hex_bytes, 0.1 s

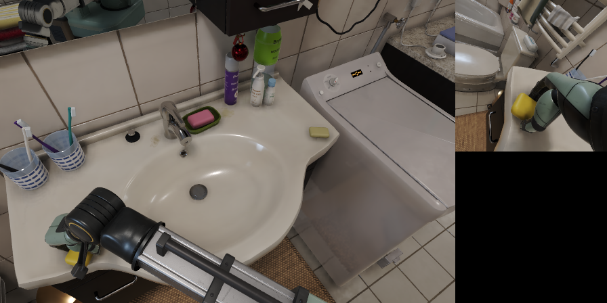R -312 638 228, 1 100 6, -98 0 19, 50, tips 15 13 125, 21 78 125, 4 78 126, -12 77 122. Camera 1543, 2 78 63, 100 -3 0

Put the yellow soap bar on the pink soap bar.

7F37F77C58027FF80EA3A80182C7FB80080080080080E7FB80080C801
